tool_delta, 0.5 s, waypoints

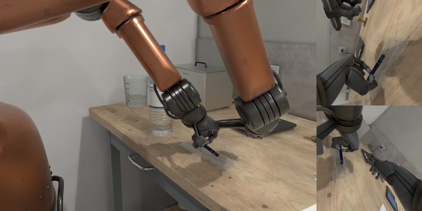R 215 279 621, 10 95 29, 32 -31 89, 0, tips 54 80 67, 20 68 88, 4 71 93, -11 66 89. L 124 326 733, -12 92 38, -85 10 -52, 2, tips 15 -27 90, 16 -44 92, 5 -37 56, -9 -35 50. Camera 1167, 0 27 96, 100 1 0

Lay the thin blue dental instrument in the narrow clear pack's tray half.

R500500500t499500500i500500500m500500501r500501502 L504501509500500501498t500498499i501504498m500500499r500500499
